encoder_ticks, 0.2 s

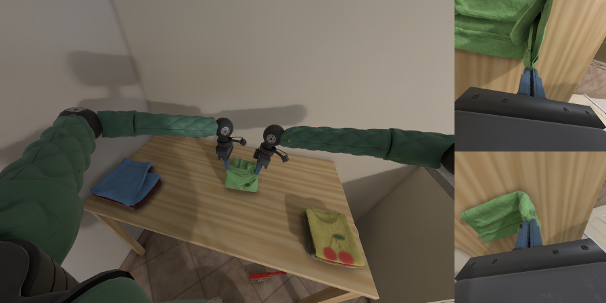R joints 86 31 -103 107 -87 67 -16, 682 14 973, -14 21 -97, -99 1 14, 4. L joints 81 47 -96 111 90 -77 -27, 683 161 972, -14 -12 -98, -99 1 14, 3. Torso joints 788. Base. Camera 147 23 1555, 73 19 -66, 25 -97 0
3031,2406,879,3262,1062,2814,1870,4,2972,2586,953,3311,3068,1167,1737,3,788,0,0,2048

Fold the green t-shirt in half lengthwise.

3029,2397,892,3218,1098,2833,1833,0,2976,2568,960,3263,3104,1149,1705,0,788,0,0,2048
